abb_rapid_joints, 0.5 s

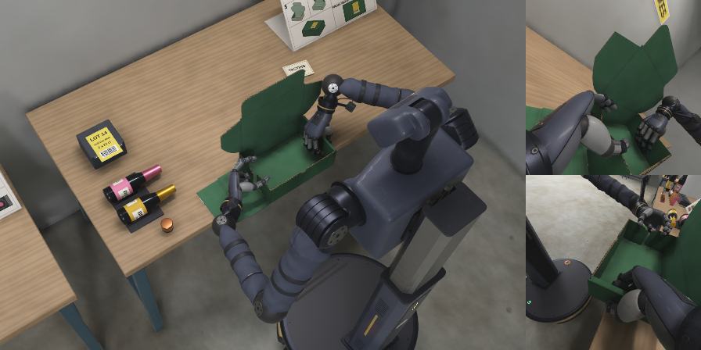R joints 37 34 -51 93 85 -87 -41, 400 -121 816, -37 -11 -92, -3 99 -11, 13, tips 16 38 122, 21 65 124, 4 67 124, -12 71 122, -28 73 109. L joints -8 29 -10 95 125 -45 -22, 438 127 867, -5 -99 -10, -99 6 -14, 61, tips 19 -10 124, 24 -86 125, 7 -86 125, -10 -41 65, -21 -39 59. Torso joints 714. Base. Camera -336 769 2502, 39 -34 -86, -60 -80 4
T_ROB_R: MoveAbsJ [36.7,34.3,-50.6,92.6,84.5,-87.0,-41.2], vmax, fine, tool0;
T_ROB_R: g_MoveTo 12.9;
T_ROB_R: Set_thumb [16.0,37.8,122.2];
T_ROB_R: Set_index [20.6,64.9,124.4];
T_ROB_R: Set_middle [4.3,66.6,124.2];
T_ROB_R: Set_ring [-12.2,70.7,121.5];
T_ROB_R: Set_little [-27.6,73.0,109.2];
T_ROB_L: MoveAbsJ [-8.3,28.6,-10.4,94.9,125.1,-45.2,-22.2], vmax, fine, tool0;
T_ROB_L: g_MoveTo 60.6;
T_ROB_L: Set_thumb [19.4,-10.2,124.0];
T_ROB_L: Set_index [24.1,-85.5,125.4];
T_ROB_L: Set_middle [7.0,-86.1,124.8];
T_ROB_L: Set_ring [-9.5,-40.6,65.0];
T_ROB_L: Set_little [-20.9,-38.9,58.9];
Set_torso [714.1];
Set_base [0.0,0.0,0.0];

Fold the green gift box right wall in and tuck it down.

T_ROB_R: MoveAbsJ [37.2,33.8,-51.6,92.6,83.0,-87.5,-40.9], vmax, fine, tool0;
T_ROB_R: g_MoveTo 0.0;
T_ROB_R: Set_thumb [15.3,42.1,121.3];
T_ROB_R: Set_index [20.3,61.5,123.6];
T_ROB_R: Set_middle [4.3,65.6,123.8];
T_ROB_R: Set_ring [-12.2,68.6,121.5];
T_ROB_R: Set_little [-27.6,72.8,109.2];
T_ROB_L: MoveAbsJ [-8.1,28.4,-10.4,94.4,125.1,-45.4,-22.4], vmax, fine, tool0;
T_ROB_L: g_MoveTo 62.0;
T_ROB_L: Set_thumb [15.1,-9.2,124.7];
T_ROB_L: Set_index [24.2,-85.7,125.4];
T_ROB_L: Set_middle [6.4,-86.0,124.9];
T_ROB_L: Set_ring [-9.5,-40.6,65.1];
T_ROB_L: Set_little [-20.7,-38.9,58.9];
